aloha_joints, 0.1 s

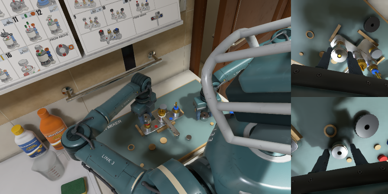R joints 101 46 -123 121 -96 65 -88, 368 -183 870, 0 0 -100, -31 -95 0, 56. L joints 88 27 -91 96 -92 89 -90, 459 82 949, 0 1 -100, 35 -94 -1, 40. Torso joints 398. Base. Camera -57 310 1661, 63 -29 -72, -50 -86 -9
[1.544, 0.476, -1.588, 1.683, -1.599, 1.552, -1.574, 0.36, 1.769, 0.794, -2.144, 2.111, -1.677, 1.133, -1.531, 0.51, 0.398, 0.000, 0.000, 0.000]

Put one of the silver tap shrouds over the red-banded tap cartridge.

[1.526, 0.478, -1.594, 1.683, -1.616, 1.535, -1.461, 0.28, 1.768, 0.794, -2.144, 2.111, -1.677, 1.132, -1.531, 0.51, 0.398, 0.000, 0.000, 0.000]
